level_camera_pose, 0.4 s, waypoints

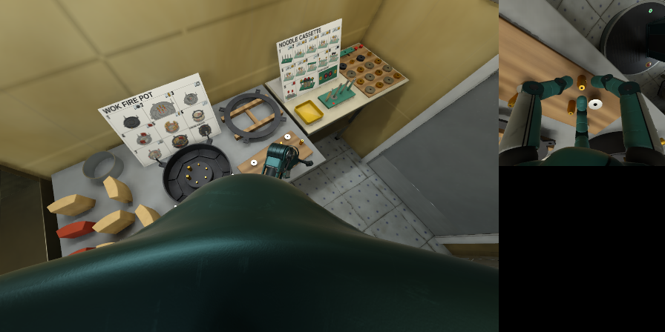R 152 752 325, 0 100 0, -76 0 -65, 34, tips 0 -25 152, 22 13 152, -22 13 152. Base. Camera 802, 0 91 41, 100 0 0
R538688331500600500424500435034t500500500i500500500m500500500 B500500500

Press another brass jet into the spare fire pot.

R538692331500600500424500435012t500511497i488493496m513493495
